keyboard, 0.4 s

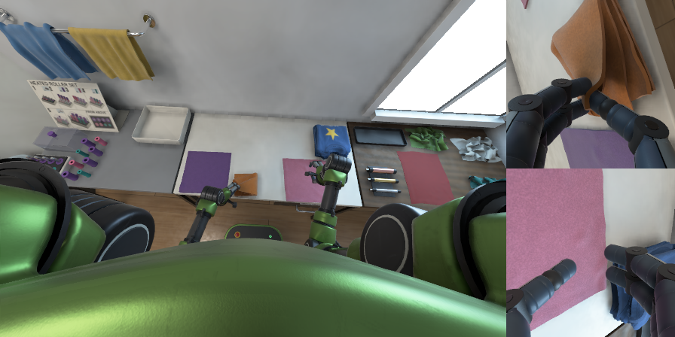R 312 813 353, -6 81 59, 4 -59 81, 26, tips 0 -22 146, 12 21 147, -12 21 147. L -94 886 277, 47 66 58, -42 75 -51, 0, tips 0 3 145, 12 -7 147, -12 -7 147. Base. Head 3 66. Camera 1730, 0 91 41, 100 0 0

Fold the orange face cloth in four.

R> x1 L> a8 f16 s14 k5 e5 j4
